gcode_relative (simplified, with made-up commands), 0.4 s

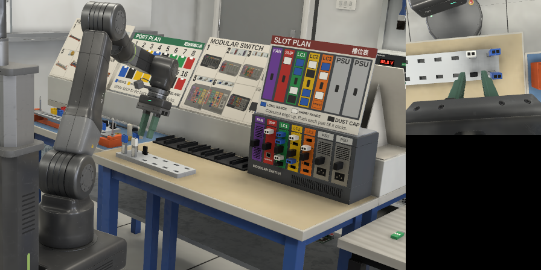R 507 65 84, -33 7 -94, 21 98 0, 30. Base. Camera -1108 -1046 574, 85 47 -24, 50 -86 7

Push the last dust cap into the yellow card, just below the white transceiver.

G91 G1 X0.2 Y0.3 Z-33.1
